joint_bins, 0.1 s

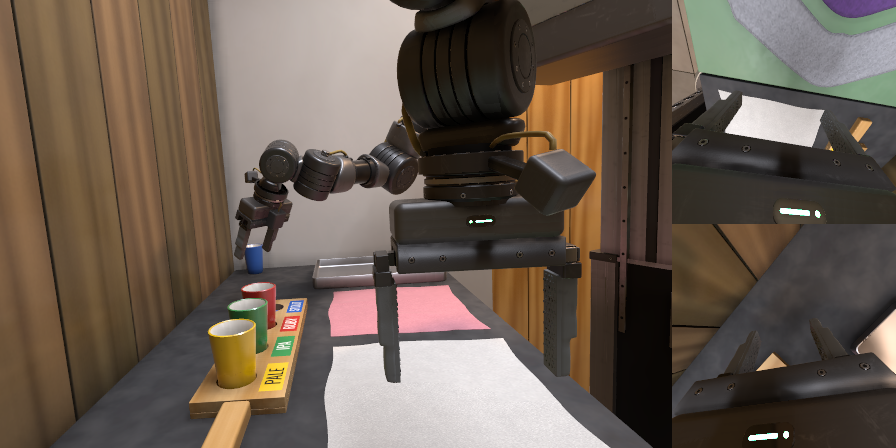R joints 15 27 -25 93 42 -93 39, 525 -452 120, 24 -43 -87, -86 -50 1, 69. L joints 73 24 -103 90 -70 -15 40, 493 182 124, 0 0 -100, 90 -44 0, 110. Torso joints 931. Base. Camera 691 403 266, -39 -91 -12, -92 40 -7

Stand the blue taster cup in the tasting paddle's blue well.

125 126 143 124 126 134 122 160 128 128 128 128 128 128 128 255 128 128 128 128
